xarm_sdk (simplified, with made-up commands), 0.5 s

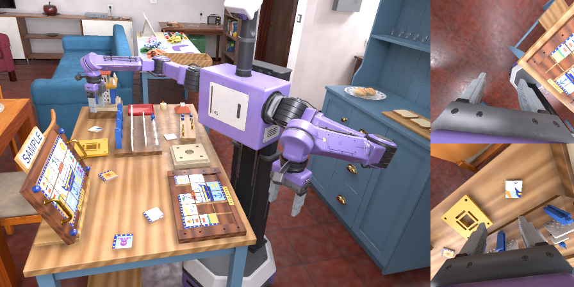R 370 -603 157, 0 1 -100, -82 -58 0, 67. L 339 420 192, 0 0 -100, -4 -100 0, 67. Base. Camera 979 725 733, -65 -59 -48, -70 71 6
right.set_servo_cartesian([370.4, -603.0, 157.0, -179.8, 0.4, -54.6])
right.set_gripper_position(605)
left.set_servo_cartesian([339.2, 420.2, 191.9, 179.9, 0.3, -2.4])
left.set_gripper_position(605)
base.move(0.0, 0.0, 0.0)

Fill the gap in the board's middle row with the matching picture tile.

right.set_servo_cartesian([363.6, -673.9, 100.1, -180.1, 0.1, -63.8])
left.set_servo_cartesian([339.4, 420.3, 191.8, 180.0, 0.3, -2.4])
base.move(-0.1, 0.0, 0.0)
